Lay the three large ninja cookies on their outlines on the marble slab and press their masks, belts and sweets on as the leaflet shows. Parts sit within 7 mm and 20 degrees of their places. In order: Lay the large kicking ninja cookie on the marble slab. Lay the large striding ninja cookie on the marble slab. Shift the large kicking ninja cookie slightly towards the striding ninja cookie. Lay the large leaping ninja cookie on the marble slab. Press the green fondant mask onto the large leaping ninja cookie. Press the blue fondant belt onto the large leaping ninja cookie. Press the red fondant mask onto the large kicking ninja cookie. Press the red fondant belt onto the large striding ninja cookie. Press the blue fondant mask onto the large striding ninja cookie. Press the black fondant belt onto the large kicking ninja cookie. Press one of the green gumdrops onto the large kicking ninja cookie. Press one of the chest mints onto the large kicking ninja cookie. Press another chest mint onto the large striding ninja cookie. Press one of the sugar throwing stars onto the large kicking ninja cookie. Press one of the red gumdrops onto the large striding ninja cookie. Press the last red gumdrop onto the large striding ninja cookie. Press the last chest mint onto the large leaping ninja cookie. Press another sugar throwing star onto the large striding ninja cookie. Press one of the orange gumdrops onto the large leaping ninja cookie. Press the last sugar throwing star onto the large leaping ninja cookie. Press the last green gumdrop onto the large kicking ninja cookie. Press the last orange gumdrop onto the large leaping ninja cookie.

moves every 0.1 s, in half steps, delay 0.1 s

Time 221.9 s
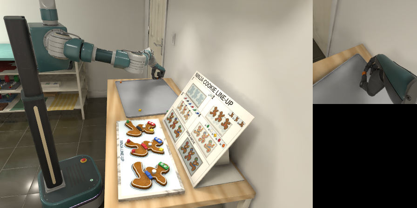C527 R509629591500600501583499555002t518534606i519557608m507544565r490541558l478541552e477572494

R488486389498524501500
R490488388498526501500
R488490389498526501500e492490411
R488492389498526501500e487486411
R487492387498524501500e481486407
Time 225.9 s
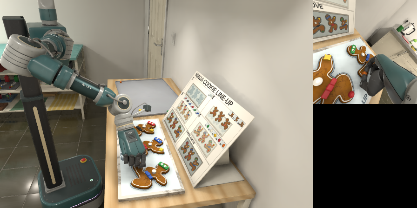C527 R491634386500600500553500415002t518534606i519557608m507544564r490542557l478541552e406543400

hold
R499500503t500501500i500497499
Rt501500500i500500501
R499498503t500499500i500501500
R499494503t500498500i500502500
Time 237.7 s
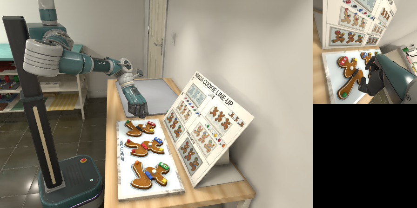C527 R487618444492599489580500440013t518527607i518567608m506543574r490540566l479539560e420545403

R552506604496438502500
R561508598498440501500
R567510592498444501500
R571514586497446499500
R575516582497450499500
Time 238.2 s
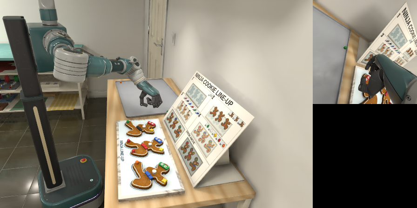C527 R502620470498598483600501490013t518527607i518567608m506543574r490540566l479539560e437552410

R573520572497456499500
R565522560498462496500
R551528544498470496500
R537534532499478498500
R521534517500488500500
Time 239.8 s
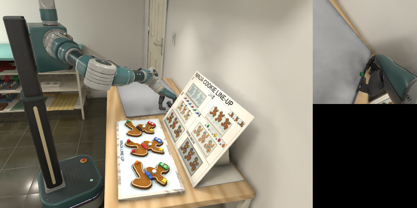C527 R525634489507598480594500533013t518527607i518567608m506543574r490540566l479539560e454563424

R499512503
R496508500
R497502499
hold
R498498501
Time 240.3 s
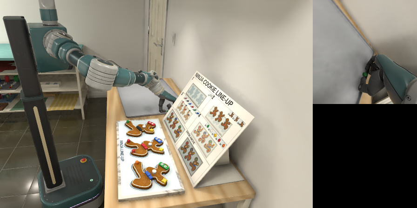C527 R525638490507598480594500533013t518527607i518567608m506543574r490540566l479539560e455563425

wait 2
Rt500504500i500496500
Rt500505500i500495500
Ri500495500
Ri501495500
Ri501495500
Rt500501500i501495500
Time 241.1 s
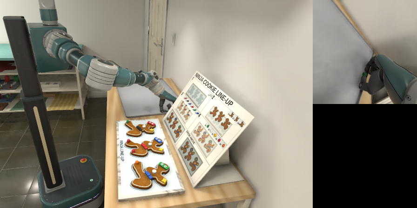C527 R525638490507598480594500533006t518532607i518562608m506543574r490540566l479539560e455563425

Rt500503500i500495500
Rt500504500i500495500
Rt500502500i500497500
Rt500501498i500498498m500500499r500500499l500500499
Rt500503497i501496497m500500497r500500497l500500497
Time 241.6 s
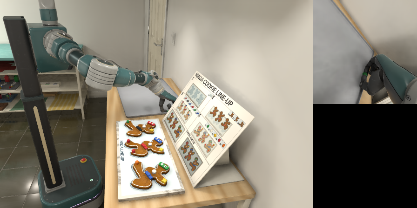C527 R525638490507598480594500533001t518534608i518557609m506543574r490540566l479539560e455563425

Rl501500497
Rt500504498i501495498m500500497r500500497
Rm500500497r500500497l501501497
Rm500500497
Rm500500497r500500497
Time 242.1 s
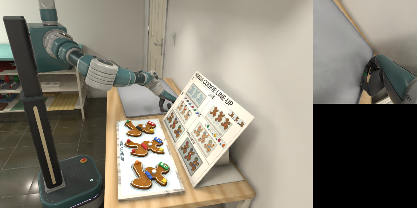C527 R525638490507598480594500533001t518533607i519557608m506543570r490540562l479539556e455563425

Rm500500497r500501497l500500498
R498496501
R496484502m500501498l500501498
R491470500500496500500
R477458498500492500500i501495497m500501498r499501499l500501499
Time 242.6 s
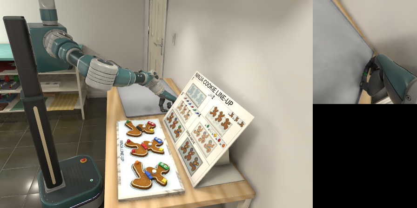C527 R525637490507598480594500533002t518533607i519557609m506543566r491541558l479540553e455563424

R460454494500484500500
R438456489500474500500
R418464481500464500500
R404472469501456502500
R400478460501448502500
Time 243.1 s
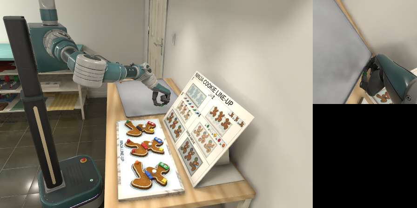C527 R513627487511598482587500550002t518533607i519557609m506544564r490542558l479541552e445557415

R399482450501442502500
R408488444501444502500
R430490444503452501500
R449494447503458501500
R460496446500462500500e439474488
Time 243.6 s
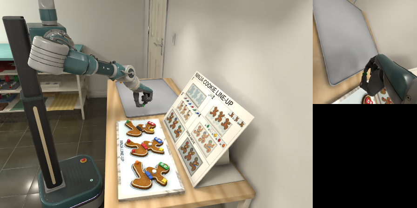C527 R490622475517598488555500584002t518533607i519557609m506544564r490542558l479541552e420541404

R465498439500462500500e435514484
R468500436501460502500e433546480
R470502430501456502500e439554482
R476506421500452500500
R481508412502452499500
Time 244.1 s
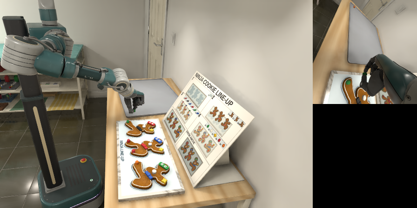C527 R481622459520598495523500597002t518534607i519557609m506544564r490542558l479541552e403544400

R490514412501456502500e489538496
R496518420500462500500e506534499
R501526436498470501500e515526500
R501532451498478501500e522520501
R502532471498486501500e525510502
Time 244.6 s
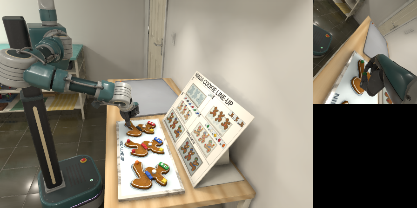C527 R479626438521598504487499599002t518534607i519557609m506544564r490542558l479541552e400553399

R500534485
R500526496498498501500
R499518498
hold
Rt501503499r500501500
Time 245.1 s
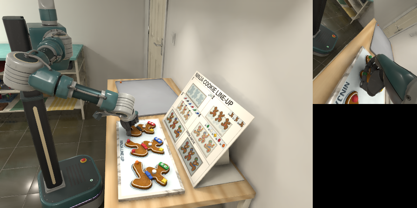C527 R479634434520598505481499598002t517534607i519557608m506544564r490542558l479541552e403555399

Ri501494497m500500501
hold
hold
Ri500496498
R499500503t500501500i500499500
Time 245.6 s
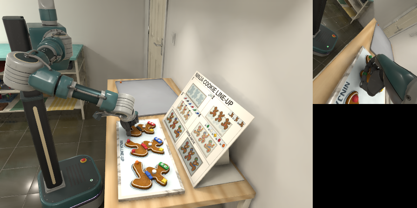C527 R479634434521598504481500598002t518533607i519557608m506544565r490542558l479541552e403555399

R499498503t500499500i500501500
R499496503t500498500i500502500
R498488501t500497500i500503500
R498476501t500497500i500503500
R499468503t499494500i499508500m500499503r500499502l500499502
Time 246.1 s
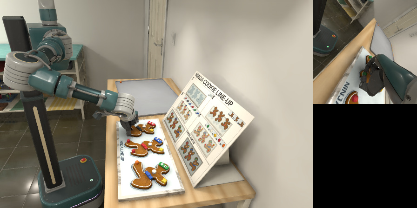C527 R479633433520598504481500598005t518531607i519559608m506544565r490542558l479541552e403554399

R499464503m500499505r500499505l500499503
R499468503t500498500m500499507r500500504
R499476503m500500506r500500504
R499488503l500500502
Rr500500502
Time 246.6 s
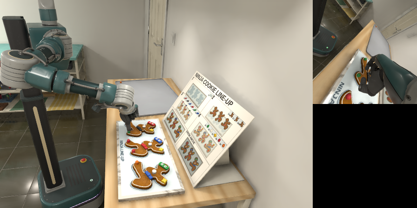C527 R479625434520598504481500598013t517527607i518566608m506543572r490542562l478540555e401553399

Rm500500501r500500502
Ri500500499l500500502
Rr500499501
Rr500499501
R501498502l501500501
R502498504
hold
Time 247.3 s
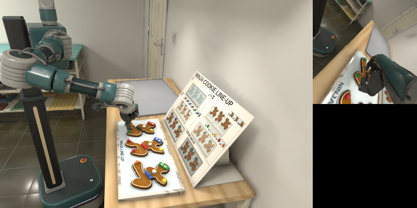C527 R479624434520598504481500598013t518527607i518567607m506543574r490541566l478540559e401553399

Rl500499501
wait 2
R499486503t500505499i500495500
R497472508
R493462523498496501500t500505500
R489462543499492503500i501495500
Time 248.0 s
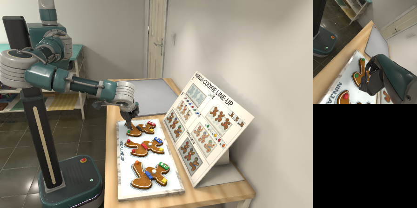C527 R479622434520598504481500598008t518530606i518563608m506543574r490540566l478539560e400552399

R485466568499486503500i501495500
R481474588499484503500t500501500
R477482603499482503500t500502500i500496500
R474488611500480504500t500503500
R473492614498478505500t500504500
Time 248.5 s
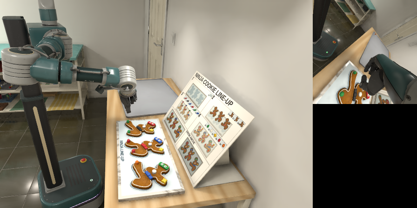C527 R475614452518598505470501595002t518533607i519557608m506543574r490540566l478539560e403550400

R473496614498478505500
R473498614500478504500t500500499i500498499
R473498614500480504500t500501498i501496498m500500498r500500499l501501498
R473498614499480503500t500499500i500499500m500500501r500500501l501500500
R473500614499478503500t500501499i500499499m500501500r500499500
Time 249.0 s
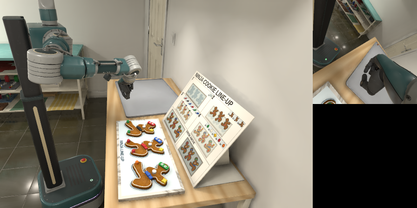C527 R469613482512599507452500588000t518536606i519555607m506543574r490540566l478539559e421551403

R473502614497478503500t500501501i499502501m500500501r500500501l500500501
R473504614497480503500
R473504614499480503500t500501501
R473504612499478503500
R473504612497478503500e596516592
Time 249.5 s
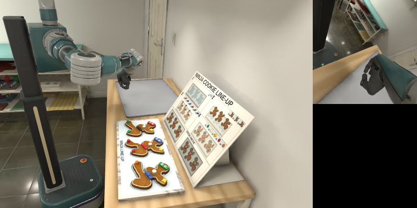C527 R463614511508599506436500577000t518538606i519555608m506543574r490540566l479539560e447556417

R473506614497480503500e589508602
R473506614499480503500
R471508613499480503500
R473508612498478501500
R473510612496478502500
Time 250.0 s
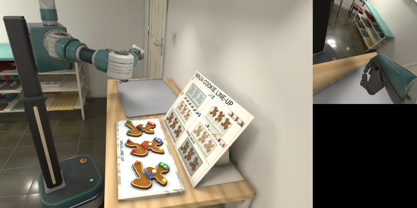C527 R456616541504600505423500563000t518538606i519555608m506543574r490540566l479539560e470560445

R473512612496480502500e536512631
R471514613499480503500e524512628
R472516610498480501500e512514631
R473520607498480501500e502516627
R477522597498482501500
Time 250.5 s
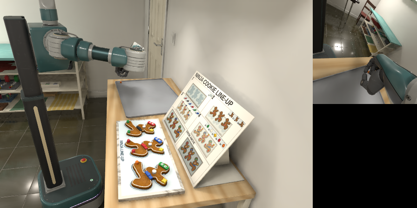C527 R450619570501600502412500547000t518538606i519555608m506543574r490540566l479539560e479564480

R479524583498484501500
R483530563500488500500
R486534546500492500500
R492534526
R496528511
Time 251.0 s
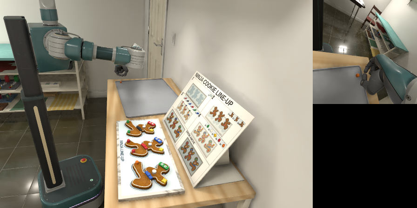C527 R445627590500600500407500536000t518538606i519555608m506543574r490540566l479539560e476569504

R498516501
hold
hold
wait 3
R496500500
hold
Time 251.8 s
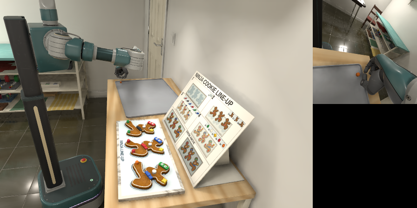C527 R445631591500600500407500535000t518538606i519555608m506543574r490540566l479539560e475572506

hold
R497498499
hold
R497504497
R492512497
R491520495
R491522495e498508501
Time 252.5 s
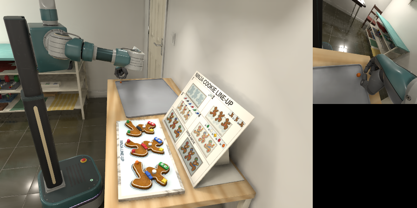C527 R444632590500600500406500535000t518538606i519555608m506543574r490540566l479539560e475572505

R494520496e499504498
R496514500
R496510500
hold
hold
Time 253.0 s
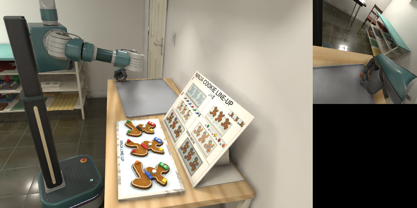C527 R444636590500600500407500536000t518538606i519555608m506543574r490540566l479539560e475574505

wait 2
R504502494
R510502489t500499501
R513502485
R513502485t500498502
R513502485
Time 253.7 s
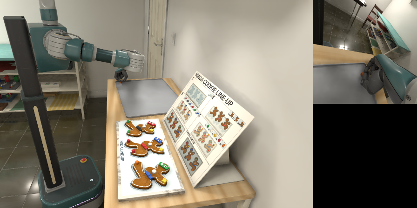C527 R445636588500600500407500535000t518539605i519555608m506543574r490540566l479539560e475574503

R511502486
R507502490t500497502
hold
Rt500496503
hold
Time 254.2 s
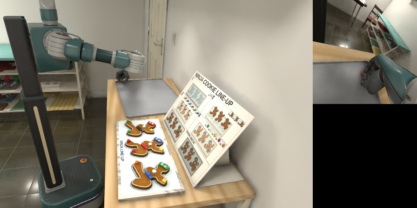C527 R448636585500600500407500536000t518539606i519555608m506543574r490540566l479539560e476574500

hold
hold
R498494501t500493502i500504500
R500486500t500486503i499510500
R504478498t500483502i499511500
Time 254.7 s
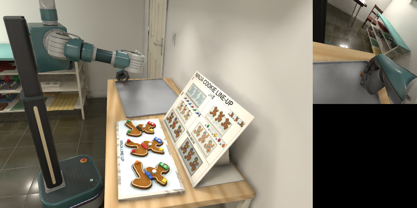C527 R448636585500600500407500535000t518537607i519556608m506543574r490540566l479539560e476574500

R505476497t500492500
R505486497t499500498
R504498498t500504498
hold
hold
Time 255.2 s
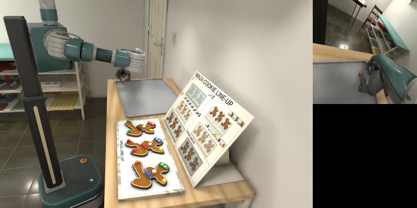C527 R450632584500600500407500535014t517526607i518567608m506543574r490540566l479539560e477572499

hold
R494510501
R489518501e498504505
R489524501
R492522502
R494520501
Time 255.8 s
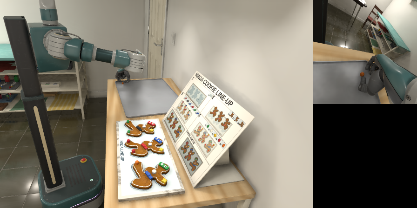C527 R449635585500600500406500535013t518527607i518567608m506543574r490540566l479539560e476573500

R496514502
hold
hold
hold
Rt500502500i500497500
Rt500504500i500495500
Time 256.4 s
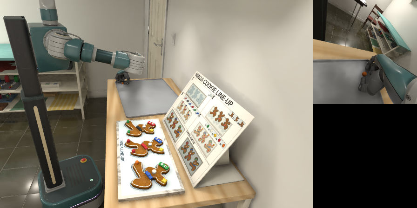C527 R448638585500600500406500535013t518527607i518567608m506543574r490540566l479539560e476575500

hold
Rt500503500i501495500
Rt500502500i501495500
Rt500502500i501495500
Rt500502500i500495500
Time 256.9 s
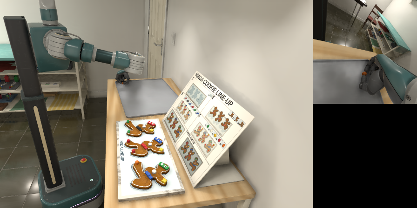C527 R448638585500600500406500535004t518532607i519560608m506543574r490540566l479539560e476575500

R497500499t500503500i500495500
Rt500499499i500499499
Rt500502498i500498498m500500499r500500498l500500499
Rt501503497i501497497m500500497r500500497l501500497
Rt501504498
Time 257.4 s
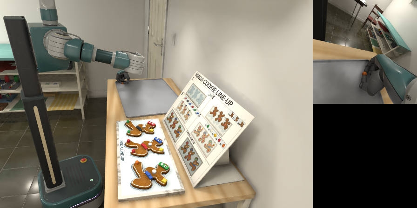C527 R448638585500600500406500535002t517533606i519557607m506543573r490540565l479539559e476575500

Rt500503499i501496499m500500497r500500497l501500497
Rm500500497r500500497l500500497
Rm500500497
R498498501m500500497r500500497l500500498
R499486498
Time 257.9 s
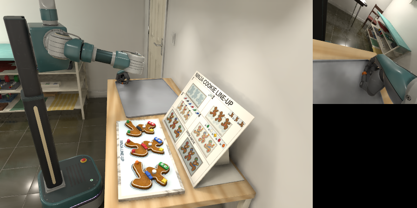C527 R448638585500600500406500535001t518534606i519557608m506543568r490540561l479539555e476575500

R499474494500502500500i500496498m500500497r500501498l500501498
R502466477500508500500
R506464455500516500500
R512466431500524500500m500501499r499501499l500501499e514472412
R517472413500528500500
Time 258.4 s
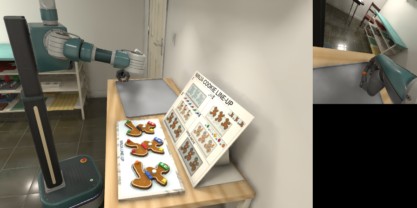C527 R450631578500600500410500543001t518534606i518557608m506543565r490541559l479540553e478572493

R519480399500534500500
R518482392498536501500
R519486390498538501500e475474364
R520488391497538499500
R520490391497538499500
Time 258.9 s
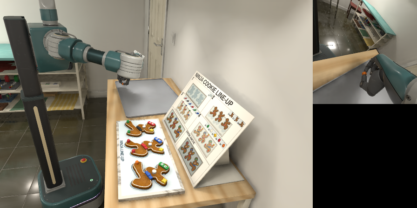C527 R455626551500600501427500569002t518534606i518557608m506544564r490542558l478541552e476565460

R519490390500538500500
R521492389500538500500
R521492389498538501500
R521494389498538501500
R519494390500538500500
